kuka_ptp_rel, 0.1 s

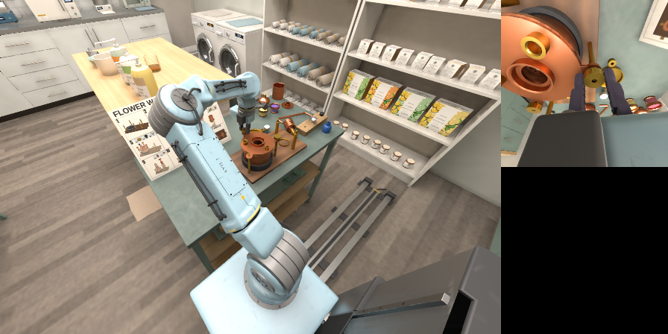R joints -10 53 -73 96 28 87 161, 509 -276 138, 0 0 -100, 99 15 1, 26. Torso joints 417. Base. Camera 0 134 642, 51 -43 -75, -65 -76 0

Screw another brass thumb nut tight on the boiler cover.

PTP_REL {A1 -0.04, A2 0.06, A3 -0.09, A4 0.00, A5 0.03, A6 0.03, A7 0.25}
GRIP(37.3)
